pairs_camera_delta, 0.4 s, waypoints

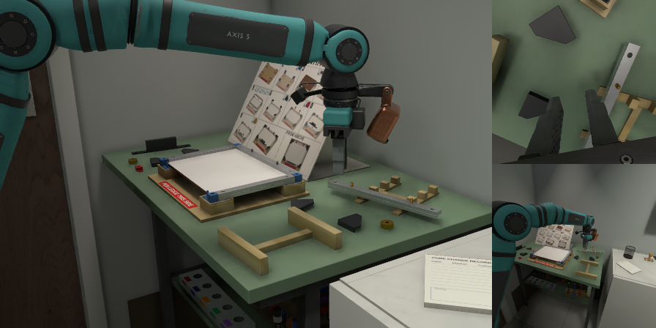R 182 3 1124, 4 95 32, 29 -31 90, 25. Base. Camera 1258, -5 -95 -32

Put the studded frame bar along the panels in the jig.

position x=+101 y=+23 z=-19 rotation rx=+1.2 ry=+26.3 rz=+8.8 | base forward=+0 left=+0 turn_left=+0.0
